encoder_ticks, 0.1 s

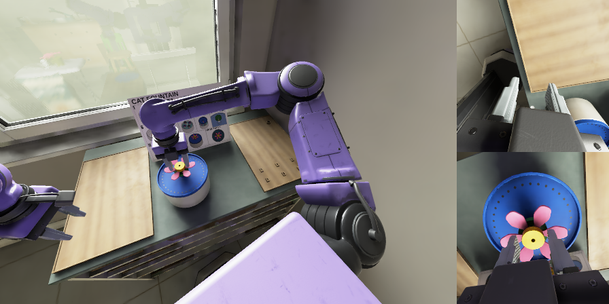R joints 118 27 68 100 -38 -94 -69, 473 -62 173, 0 0 -100, 28 96 0, 46. L joints 144 58 46 121 -36 -98 137, 420 240 197, 0 0 -100, 83 -55 0, 44. Torso joints 731. Base. Head -32 50. Camera 115 -41 612, 54 -34 -77, -54 -84 0
3396,2353,2824,3187,1615,979,1258,46,3684,2706,2575,3424,1642,935,3606,44,731,0,0,2048,1678,2617

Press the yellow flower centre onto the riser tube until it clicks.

3452,2406,2825,3245,1659,948,1273,48,3685,2706,2575,3426,1643,935,3608,44,731,0,0,2048,1679,2618
